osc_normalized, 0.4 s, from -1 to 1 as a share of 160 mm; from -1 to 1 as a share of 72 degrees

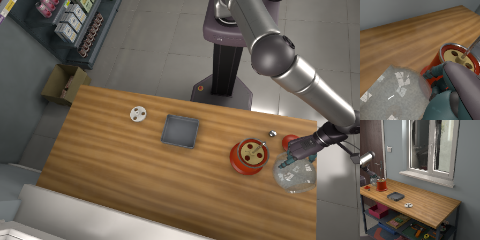R 560 340 129, 29 12 -95, 40 -92 0, 71, tips 15 -11 123, 15 105 124, 7 44 66, -10 42 59, -22 40 54. Base. Camera 735 28 939, -31 -20 -93, -23 96 -14

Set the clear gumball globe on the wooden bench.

[0.000, 0.000, 0.000, 0.000, 0.000, 0.000, -0.51, 0.001, -0.010, -0.007, 0.000, 0.000, 0.000, 0.000, 0.000, 0.000, 0.000, 0.000, 0.000, 0.000, 0.000, 0.000, 0.000, 0.000, 0.000]
